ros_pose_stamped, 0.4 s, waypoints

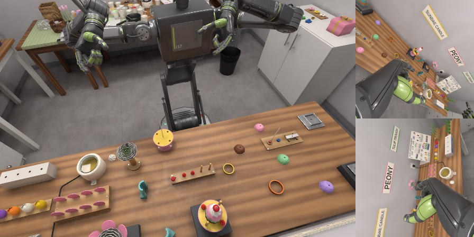R 439 -389 522, 92 37 -11, 25 -80 -54, 54, tips 15 0 124, 16 94 125, 6 44 74, -10 40 66, -21 39 60. L 386 2 476, 26 -93 -25, -80 -36 49, 55, tips 15 2 125, 16 -94 126, 6 -43 75, -10 -40 67, -21 -39 60. Base. Camera 968 -242 820, -61 11 -79, 24 97 -6
right_pose: {position: {x: 0.4385, y: -0.3886, z: 0.5219}, orientation: {x: -0.742, y: 0.073, z: -0.593, w: 0.305}}
right_gripper: {position: 0.0541}
right_thumb: {thumb_x: 0.0152, thumb_y: -0.0004, thumb_z: 0.1243}
right_index: {index_x: 0.0156, index_y: 0.0937, index_z: 0.1250}
right_middle: {middle_x: 0.0059, middle_y: 0.0438, middle_z: 0.0744}
right_ring: {ring_x: -0.0099, ring_y: 0.0400, ring_z: 0.0664}
right_little: {little_x: -0.0211, little_y: 0.0391, little_z: 0.0600}
left_pose: {position: {x: 0.3857, y: 0.0016, z: 0.4761}, orientation: {x: 0.733, y: -0.297, z: 0.375, w: 0.484}}
left_gripper: {position: 0.0551}
left_thumb: {thumb_x: 0.0153, thumb_y: 0.0015, thumb_z: 0.1246}
left_index: {index_x: 0.0156, index_y: -0.0936, index_z: 0.1255}
left_middle: {middle_x: 0.0058, middle_y: -0.0435, middle_z: 0.0748}
left_ring: {ring_x: -0.0098, ring_y: -0.0396, ring_z: 0.0665}
left_little: {little_x: -0.0210, little_y: -0.0391, little_z: 0.0600}
base: {forward: 0.0000, left: 0.0000, turn_left: 0.000}

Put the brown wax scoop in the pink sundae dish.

right_pose: {position: {x: 0.4717, y: -0.3561, z: 0.4684}, orientation: {x: -0.634, y: 0.209, z: -0.508, w: 0.544}}
right_gripper: {position: 0.0531}
right_thumb: {thumb_x: 0.0152, thumb_y: 0.0004, thumb_z: 0.1243}
right_index: {index_x: 0.0156, index_y: 0.0931, index_z: 0.1251}
right_middle: {middle_x: 0.0059, middle_y: 0.0437, middle_z: 0.0743}
right_ring: {ring_x: -0.0100, ring_y: 0.0403, ring_z: 0.0663}
right_little: {little_x: -0.0214, little_y: 0.0392, little_z: 0.0602}
left_pose: {position: {x: 0.4403, y: 0.0558, z: 0.4208}, orientation: {x: 0.714, y: -0.069, z: 0.271, w: 0.642}}
left_gripper: {position: 0.0523}
left_thumb: {thumb_x: 0.0153, thumb_y: -0.0005, thumb_z: 0.1246}
left_index: {index_x: 0.0156, index_y: -0.0930, index_z: 0.1257}
left_middle: {middle_x: 0.0058, middle_y: -0.0435, middle_z: 0.0738}
left_ring: {ring_x: -0.0098, ring_y: -0.0406, ring_z: 0.0655}
left_little: {little_x: -0.0210, little_y: -0.0391, little_z: 0.0590}
base: {forward: 0.0000, left: 0.0001, turn_left: 0.000}
